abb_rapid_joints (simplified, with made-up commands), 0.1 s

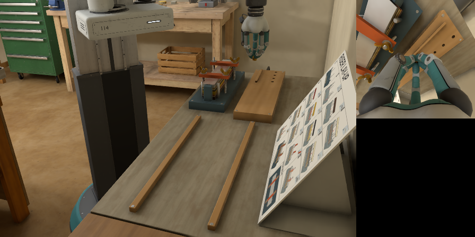R joints -65 40 101 0 38 34, 288 498 104, 0 1 -100, 86 51 1, 10, tips 0 -9 146, 10 -3 148, 8 13 147, -8 12 146, -11 -3 147. Torso joints 815. Camera 1382 -328 491, -82 37 -44, 43 90 -5
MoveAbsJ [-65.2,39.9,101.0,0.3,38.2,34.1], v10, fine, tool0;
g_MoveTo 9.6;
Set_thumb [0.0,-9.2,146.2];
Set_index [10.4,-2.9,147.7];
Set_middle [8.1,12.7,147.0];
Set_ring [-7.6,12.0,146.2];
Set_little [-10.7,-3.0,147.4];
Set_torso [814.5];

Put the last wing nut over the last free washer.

MoveAbsJ [-66.5,33.1,109.1,0.3,37.5,59.8], v400, fine, tool0;
g_MoveTo 0.0;
Set_thumb [0.0,-5.6,144.7];
Set_index [5.4,0.0,144.6];
Set_middle [4.5,6.8,143.8];
Set_ring [-5.9,8.0,144.3];
Set_little [-5.7,0.0,144.4];
